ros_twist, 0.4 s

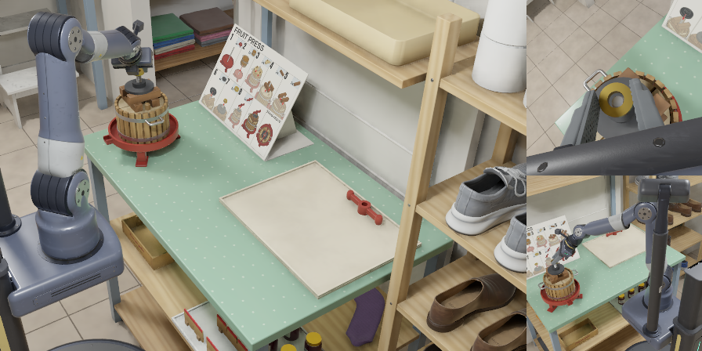R 451 370 1125, 40 59 -70, 85 -53 3, 35. Base. Camera -313 -1351 2093, 47 66 -59, 82 -57 2

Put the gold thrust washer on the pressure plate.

twist: {linear: {x: 0.000, y: 0.000, z: -0.025}, angular: {x: 0.00, y: 0.00, z: 0.00}}
gripper: {position: 0.000}
cmd_vel: {linear: {x: 0.000, y: 0.000}, angular: {z: 0.000}}
